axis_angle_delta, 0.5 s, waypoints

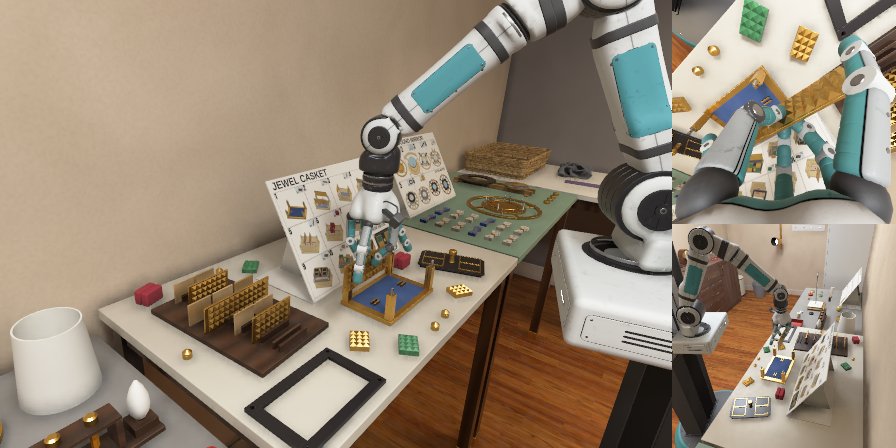R 512 72 153, 1 1 -100, 97 -25 1, 5, tips 0 -10 146, 89 -29 145, 6 9 146, -6 9 146, -100 -33 140. Base. Camera 290 831 518, 35 -87 -35, -92 -38 5

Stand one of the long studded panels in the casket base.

position: -7.0 -10.0 0.5; rotation: -0.37 0.28 -0.89 1.2; gripper: 0.0; thumb: 0.0 1.7 -1.1; index: 0.1 0.0 0.0; middle: -1.0 -1.3 -1.0; ring: 0.7 -1.5 -1.0; little: 0.0 0.0 0.0
base: 0.0 0.0 0.0
